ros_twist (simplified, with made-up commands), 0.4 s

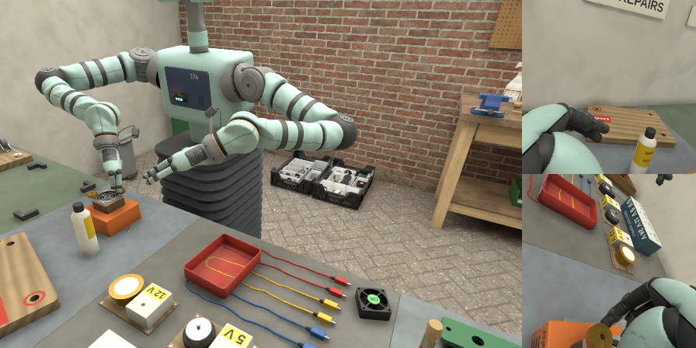R 427 32 102, -2 -1 -100, 63 78 -2, 17, tips 12 19 104, 14 60 105, 6 37 57. L 435 229 219, 0 -82 -58, -100 0 0, 81, tips 13 10 103, 18 -89 104, 3 -89 105. Base. Camera 889 740 544, -78 -44 -45, -50 86 3

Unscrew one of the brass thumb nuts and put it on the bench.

right_twist: {linear: {x: 0.000, y: 0.003, z: 0.001}, angular: {x: 0.00, y: -0.02, z: -2.10}}
right_gripper: {position: 0.016}
right_thumb: {thumb_x: 0.002, thumb_y: 0.002, thumb_z: 0.003}
right_index: {index_x: 0.001, index_y: -0.004, index_z: 0.000}
right_middle: {middle_x: 0.000, middle_y: 0.001, middle_z: 0.004}
left_twist: {linear: {x: 0.000, y: 0.001, z: 0.000}, angular: {x: 0.00, y: 0.00, z: 0.00}}
left_gripper: {position: 0.081}
left_thumb: {thumb_x: 0.000, thumb_y: 0.000, thumb_z: 0.000}
left_index: {index_x: 0.000, index_y: 0.000, index_z: 0.000}
left_middle: {middle_x: 0.000, middle_y: 0.000, middle_z: 0.000}
cmd_vel: {linear: {x: 0.000, y: 0.000}, angular: {z: 0.000}}
